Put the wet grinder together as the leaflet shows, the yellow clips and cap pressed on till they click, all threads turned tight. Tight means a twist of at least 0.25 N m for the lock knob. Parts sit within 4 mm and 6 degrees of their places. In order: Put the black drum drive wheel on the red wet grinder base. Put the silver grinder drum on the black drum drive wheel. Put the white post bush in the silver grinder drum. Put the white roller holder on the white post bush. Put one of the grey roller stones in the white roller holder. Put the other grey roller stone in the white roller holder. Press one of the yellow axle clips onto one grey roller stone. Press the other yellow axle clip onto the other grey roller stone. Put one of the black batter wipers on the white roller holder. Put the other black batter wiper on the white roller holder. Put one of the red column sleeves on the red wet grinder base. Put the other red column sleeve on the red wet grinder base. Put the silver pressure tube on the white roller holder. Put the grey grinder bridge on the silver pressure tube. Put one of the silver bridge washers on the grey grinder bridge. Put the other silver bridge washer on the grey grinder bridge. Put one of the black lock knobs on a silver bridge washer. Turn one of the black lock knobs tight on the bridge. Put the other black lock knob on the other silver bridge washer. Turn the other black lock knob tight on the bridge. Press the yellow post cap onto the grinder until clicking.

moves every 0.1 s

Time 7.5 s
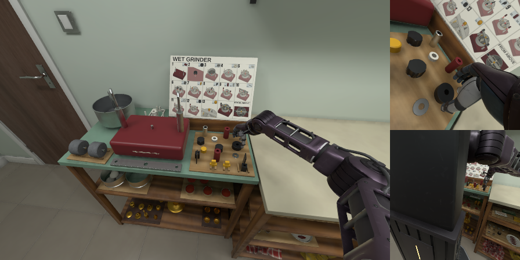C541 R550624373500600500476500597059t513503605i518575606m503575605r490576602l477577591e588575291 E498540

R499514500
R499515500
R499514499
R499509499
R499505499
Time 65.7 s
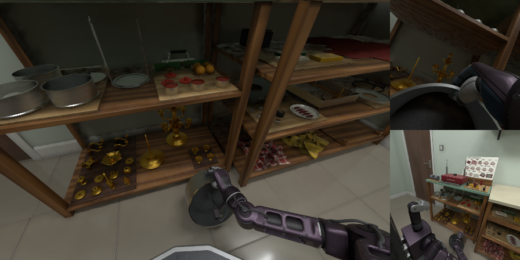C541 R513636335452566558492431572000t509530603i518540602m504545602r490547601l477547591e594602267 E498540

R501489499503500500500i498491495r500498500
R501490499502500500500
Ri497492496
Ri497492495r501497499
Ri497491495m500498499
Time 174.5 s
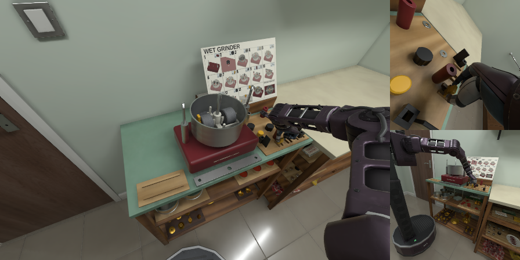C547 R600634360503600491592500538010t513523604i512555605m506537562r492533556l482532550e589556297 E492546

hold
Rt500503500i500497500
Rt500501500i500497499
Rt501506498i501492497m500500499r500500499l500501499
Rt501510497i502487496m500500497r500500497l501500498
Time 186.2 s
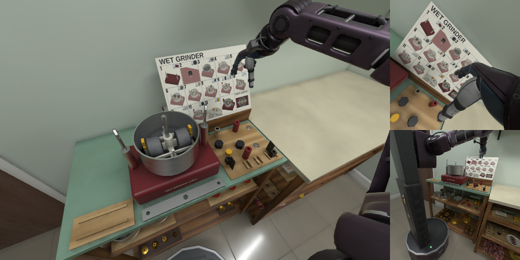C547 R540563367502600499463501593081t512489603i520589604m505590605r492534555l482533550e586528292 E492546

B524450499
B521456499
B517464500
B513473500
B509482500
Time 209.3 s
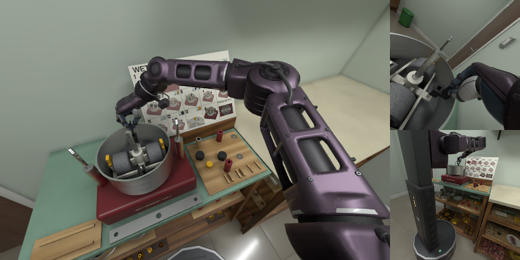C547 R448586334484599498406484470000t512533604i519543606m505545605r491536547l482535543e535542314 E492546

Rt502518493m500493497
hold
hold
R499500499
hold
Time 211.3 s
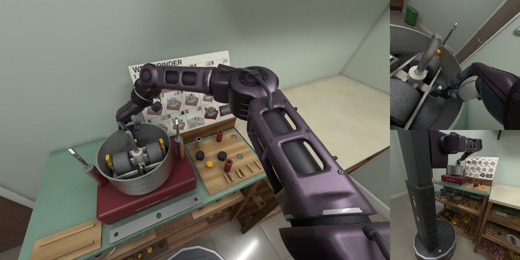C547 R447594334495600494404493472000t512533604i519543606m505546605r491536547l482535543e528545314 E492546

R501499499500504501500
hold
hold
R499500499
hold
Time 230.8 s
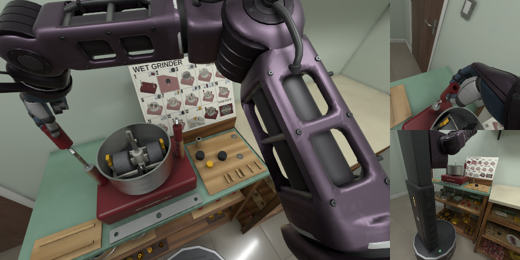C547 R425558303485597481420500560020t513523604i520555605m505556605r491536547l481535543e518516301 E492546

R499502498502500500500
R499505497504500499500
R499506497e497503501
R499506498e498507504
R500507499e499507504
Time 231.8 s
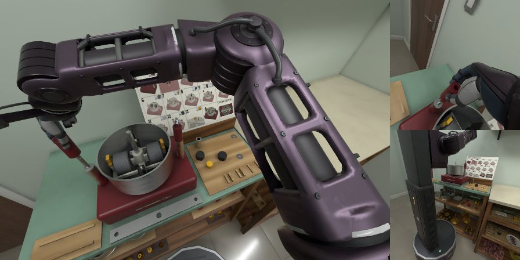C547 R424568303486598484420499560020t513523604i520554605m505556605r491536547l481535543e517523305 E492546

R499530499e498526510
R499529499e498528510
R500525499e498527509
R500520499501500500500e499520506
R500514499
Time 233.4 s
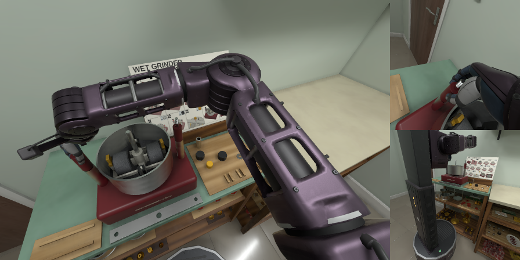C547 R424584303486598485420498560020t513523604i520554605m505556605r491536547l481535543e516537310 E492546

R500498500t500498500i500502500m500502500
R500497499t500496500i500504500m500504500
R500492499t500492500i500510500m500509500r500500501l500500501
R500484499r500498505l501498503
R500472499r500499504l500499503
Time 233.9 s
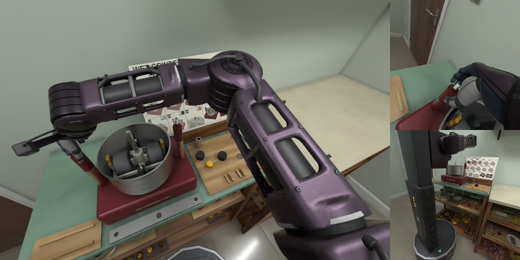C547 R424580303486598485420498560036t513515605i520563605m505564606r491535548l482534544e516536309 E492546

R503465502m500501499r501498504l501498503
R513470517501499500500r500500504l500499504
R525482533502499500500r500500504
R535497544503498501500e539505510
R541507546504498501500l501500501
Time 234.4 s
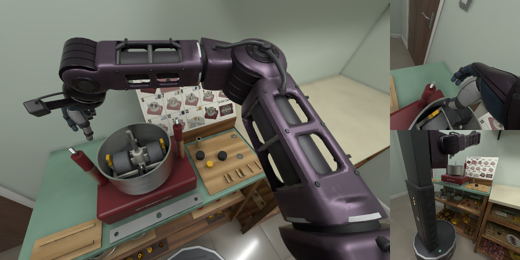C547 R433569314486598487419496559039t513513605i520565605m505565605r491534555l482533549e526532311 E492546

R545513544505498501500
R547515541505498501500
R548516539505498501500
R549518536505497501500
R550520534505497501500e547519496
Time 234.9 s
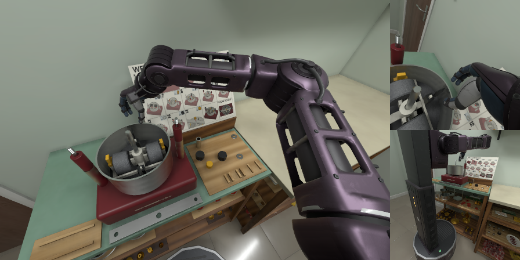C547 R457577336484599495417489555039t513513605i520565605m505565605r491534555l482532550e550542313 E492546

R551521532505498501500e545518493
R551522529505498501500e543518490
R552525527505497501500
R552529524506497501500
R551533520505498501500
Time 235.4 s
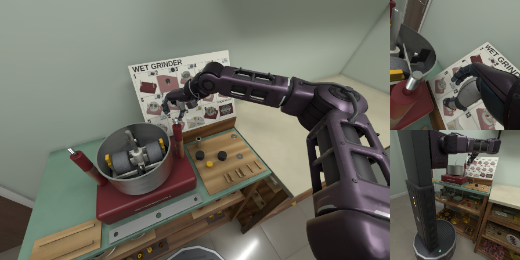C547 R483589351481598503415482550039t513513605i520565605m505565605r491534555l482532550e571553308 E492546

R547539516505498501500
R542543511505498501500
R531547506504498501500
R521547502503498500500e511521490
R512542500502499500500
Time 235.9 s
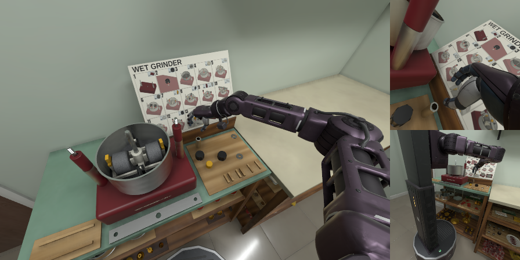C547 R502611357479597509414477545039t513513605i520565605m505565605r491534555l482532550e582566301 E492546

R505534499502499500500
R501524499
R500516499501500500500
R500508499
hold
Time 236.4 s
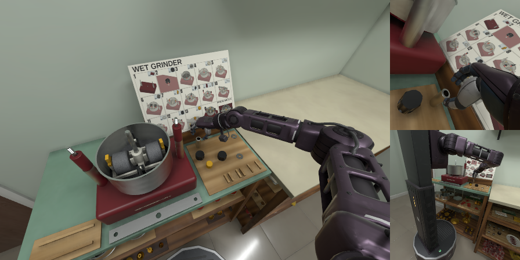C547 R504623357479597511414476544039t513513605i520565605m505565605r491534555l482532550e582572300 E492546

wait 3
R498499499
hold
R498499499
hold
hold
R499503498t500501500
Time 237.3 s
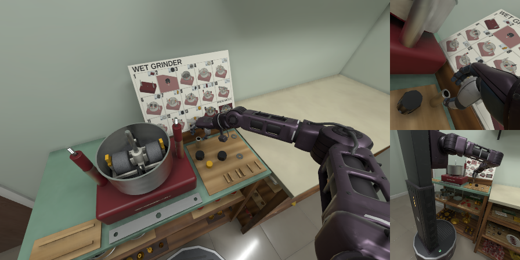C547 R504623357479597511414476544039t513513605i520565605m505565605r491534555l482532550e582572300 E492546

R499508498t500506499i499498500m500498500
R499513499t500502500i500498500
R499515499t500504500i500498500
R499514499t500499500
R500510499
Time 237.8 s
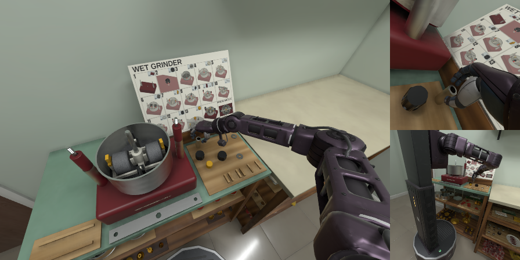C547 R504629356479597511414476544033t513517604i520563605m505563605r491534555l482532550e581575300 E492546

hold
hold
hold
Rt500511500i500489500m500489500
hold
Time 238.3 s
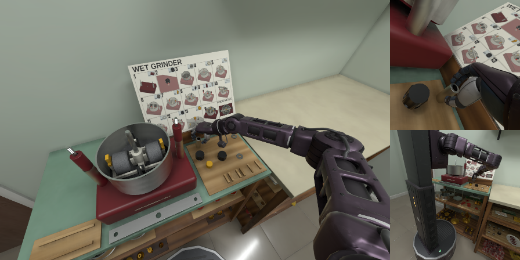C547 R504631356479597511414476544024t513521604i520557605m505558605r491534555l482532550e581576300 E492546

Rt500511500i500489500m500489500
Rt500502499i499499499m500500499
R499500499t501507497i499498498m500499498r500500498l500501499
Rt501512496i499496498m500497498l500500498
Rt501511497r500500498
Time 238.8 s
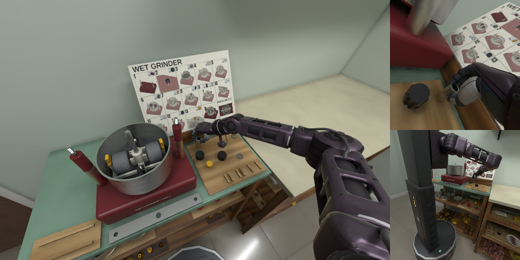C547 R504631356479597511414476544018t513525604i520555605m505555605r492534553l482533548e581576300 E492546

Ri499494499m500495499r500500498l501500498
R499495499i499493498r500500498l501501498
R499489499t501510497r500500498
R498479499501498500500r500500498l500500498
R497468499501495500500
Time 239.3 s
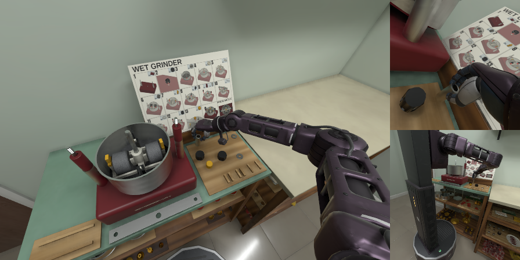C547 R504625357478597511413476542017t513525604i520554605m505554605r492534551l482533545e581574300 E492546

R492456499500492500500r500500498l500500498e499482505
R485448499500489500500e494477509
R477444497500487500500
R471444493500485500500r500501498l500501499
R466447489500483500500
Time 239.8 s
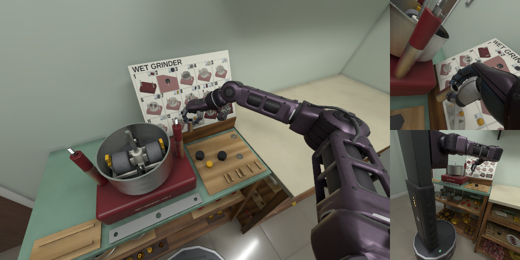C547 R494599355476597506406476523017t513525604i520554605m505554605r492535548l482534543e577564304 E492546

R463450484500482500500
R461452479500482500500
R460454475500482500500e470478514
R461457471500482500500
R462459468500483500500
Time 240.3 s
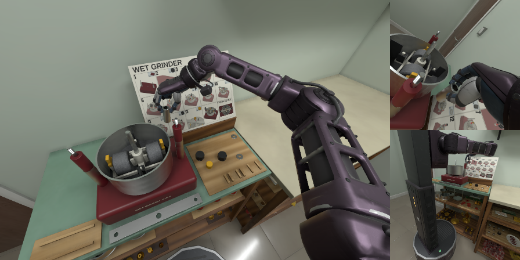C547 R475576343476597499403476492017t513525604i520554605m505554605r492535547l482534543e562554312 E492546

R464461464500483500500
R465462461500484500500
R468467459499485500500e473480503
R472471460499488500500
R478479463500490500500
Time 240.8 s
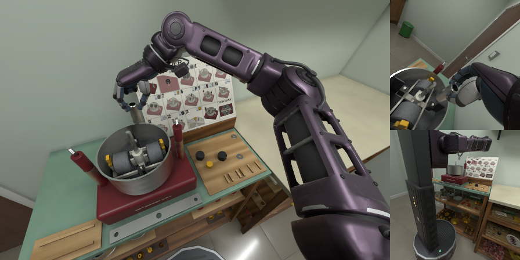C547 R459560324477597492408476468017t513525604i520554605m505554605r492535547l482534543e548545314 E492546

R484487467500493500500
R490497476500495500500
R494504486
R497506493
R499504497
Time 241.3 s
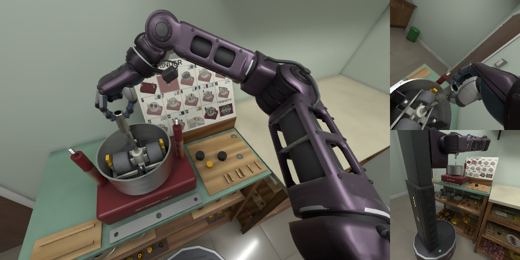C547 R455559316478597491410476462017t513525604i520554605m505554605r492535547l482534543e545544314 E492546

hold
hold
hold
R499502499502499499500
R499504500503499499500
R499505499503500499500
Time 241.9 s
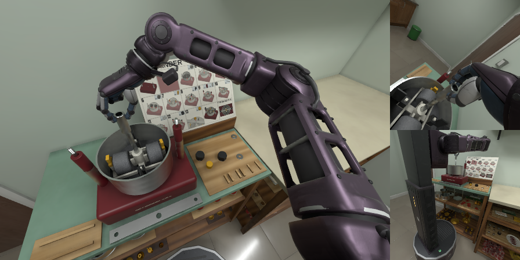C547 R456561316479597493411478461017t513525604i520554605m505554605r492535547l482534543e545544314 E492546

R499505499
R500506499
R499508499
R499512499
R499516498e504505500
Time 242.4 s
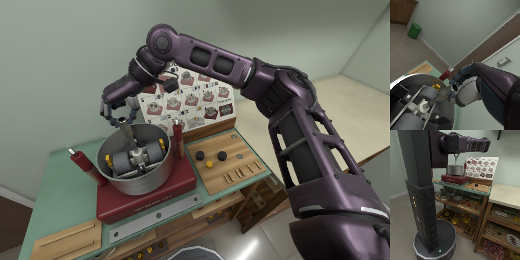C547 R456566316479598494410478461017t513525604i520554605m505554605r492535547l482534543e546546314 E492546

R499521498
R500524498
R500527499
R499527499
R499524499
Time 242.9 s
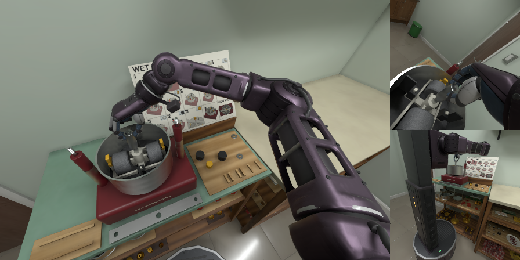C547 R456578316479598494410478461017t513525604i520554605m505554605r492535547l482534543e547552315 E492546

R499519499
R499513499
R499508498
R499504498t500510498m500495498r500501499l500501500
hold
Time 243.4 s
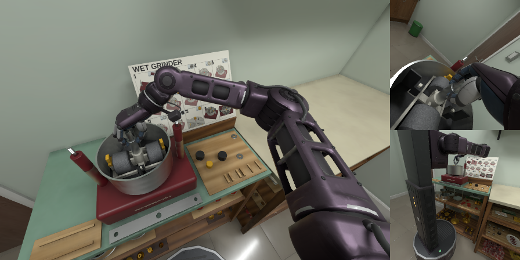C547 R456584316479598494410478461017t513524604i520554605m505554605r492536547l482535543e548556315 E492546

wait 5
R499501499
hold
hold
hold
R499500499t500506499i499497500m500497499
Rt501500500i500499500m500499500
R499499499t500498500i500502500m500502500
R499498499t500496500i500504500m500504500
R500493499t500492500i500508500m500508500r500500501l500500501
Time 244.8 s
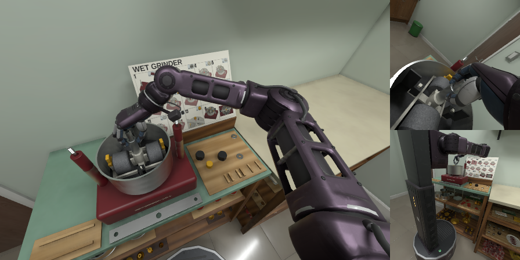C547 R456583316479598494410478461022t513522605i521556605m505556605r492536547l482535543e548556315 E492546

R500488498t500493500i500508500m500508500r500498505l500498504
R499479498i500504500m500504500r500499504l500499503
R499473499i499501500l501498504e496480500
R499471499r500500502l501499503e498479499
R499474498l501499503e498483499
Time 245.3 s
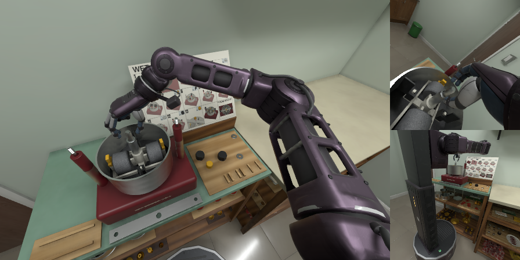C547 R456573316479598494410478461035t513515604i520563605m505563605r492535551l482533548e547549315 E492546

R499480498r500500502e498489499
R499487499r500500502e497495500
R499494499l500500501e498497500
Rr500500502e500499500
R499499499
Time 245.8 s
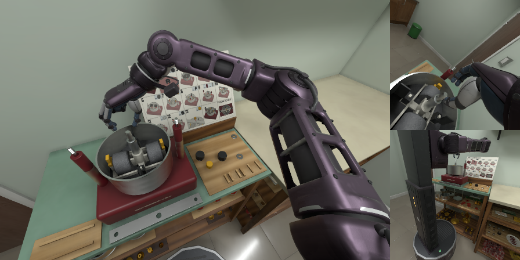C547 R456567316479598494410478461035t513515604i520563605m505563605r492534554l482533550e546546314 E492546

hold
hold
B497501500
B489505500
Rr500499500 B477511500
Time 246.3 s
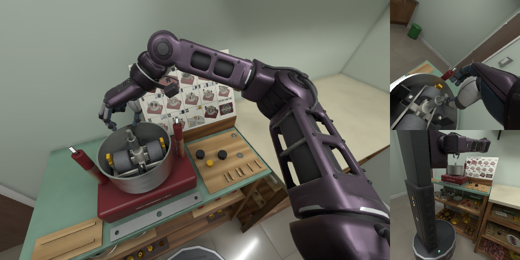C547 R455567315479598494410478461035t513515604i520563605m505563605r492534555l482533550e546546314 E492546

B465516500
B455520501
B448523501
B443525501
B442525501
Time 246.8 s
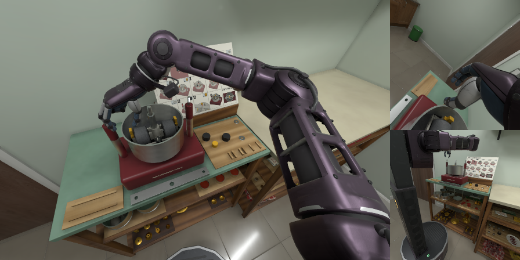C547 R456567316479598494410478461035t513515604i520563605m505563605r492533555l482533550e547546318 E492546

B444525501
B449523500
B455520500
B464516501
B476511501
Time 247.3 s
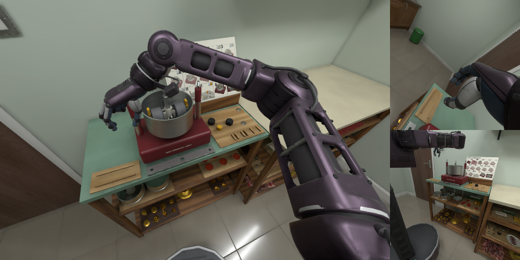C546 R456567316479598495410479461035t513515604i520563605m505563605r492533555l482533550e547547317 E492546

B488505500
hold
hold
hold
hold
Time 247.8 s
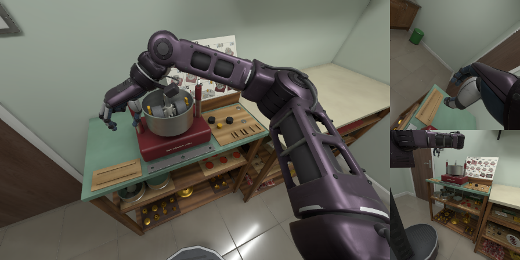C547 R456567316479598494410478461035t513515604i520563605m505563605r492533555l482533550e546547314 E492546

hold
hold
hold
R503500501499502500500t500498500i500503500m500503500
R507503503498505500500t500496500i500505500m500505500
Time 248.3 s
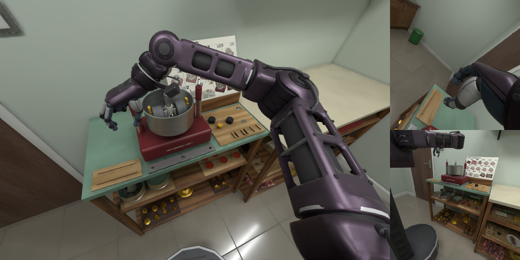C547 R457567316479598494410478463037t513514605i520564605m505564605r492533555l482533550e547547314 E492546

R513514506497511501500
R517527509496516501500
R521538512494522501500
R522543512492526501500e537513491
R522545512492529501500
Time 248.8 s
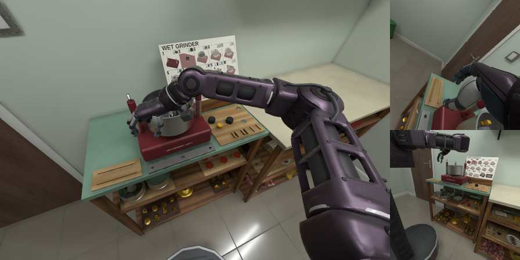C547 R466584322475596492403474499044t513511604i520568605m505568605r492533555l482533550e561553312 E492546

R521544511492530501500
R520542510492529502500
R519541509491530502500
R519541509491530502500
R519541510491530502500
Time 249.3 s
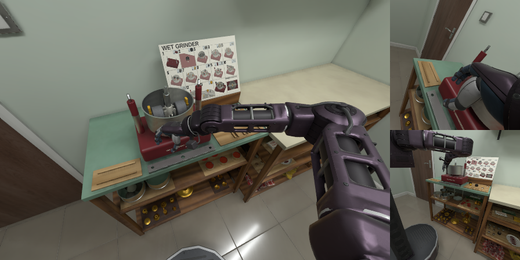C547 R476605328467594492418476551044t513511604i520568605m505568605r492533555l482533550e574560307 E492546

R519543511492530502500
R519544511492530501500
R518544511493527501500
R517542510493525501500
R514539508494520501500
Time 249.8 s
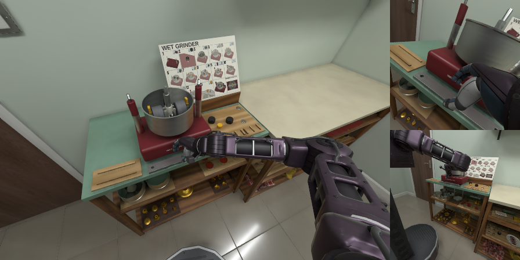C547 R486627333462592496451484586044t513511604i520568605m505568605r492533555l482533550e579581299 E492546

R510532506496515500500
R504524503498509500500
R501516501499506500500
R500508499
hold
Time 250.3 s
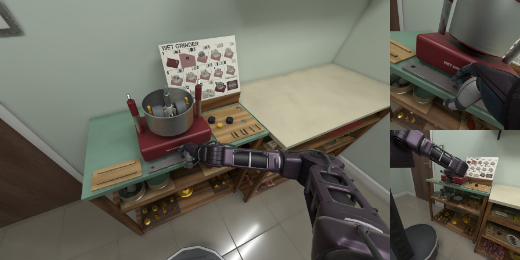C547 R488636335461592498462487592044t513511604i520568605m505568605r492533555l482533550e578590295 E492546

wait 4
R499499500
hold
hold
R499500500
hold
hold
R500503498
R500506498501500499500
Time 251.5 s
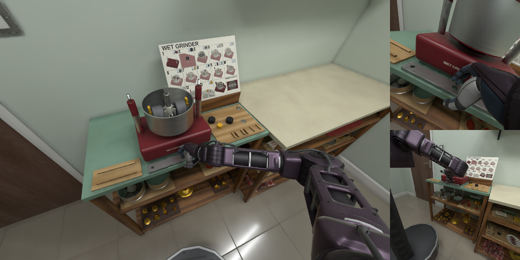C547 R488637335461592498462486592044t513511604i520568605m505568605r492533555l482533550e578590295 E492546

R500510499
R499511499
R499510499
R500507499
R500503497
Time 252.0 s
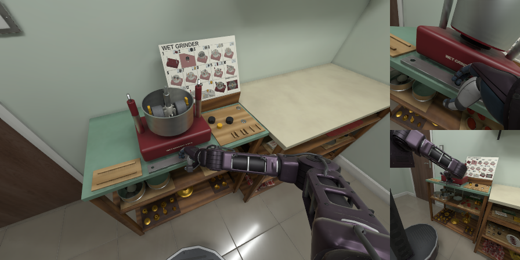C547 R488642335462592499462486591044t513511604i520568605m505568605r492533555l482533550e577592294 E492546

R502501494e504498498
R503501490e506498497
R504501487i500498500
R504501488i500498500
R503500491i500497500m501496500
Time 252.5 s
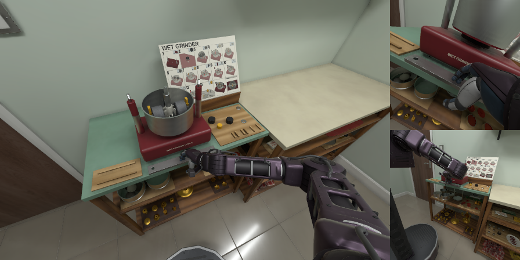C547 R490642331462592499462485591046t513511604i520569605m505571605r492533555l482533550e580592292 E492546

R501498496
R499496499m500495500
R498493501502500496500
R497491503503501492500i500501500
R495493509505502488500m500500499
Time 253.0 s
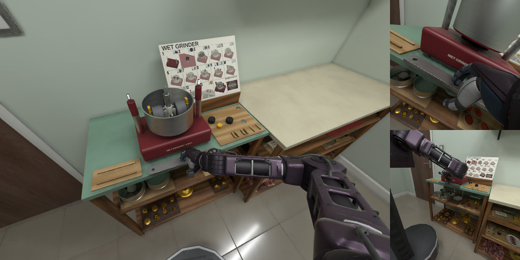C547 R490640330465594500462486591043t513511604i520566605m505566605r492533555l482533550e579591294 E492546

R492496514506502485500m500502500
R492500515507502484500
R494502513507502484500
R496506508506502488500
R498509503503502492500
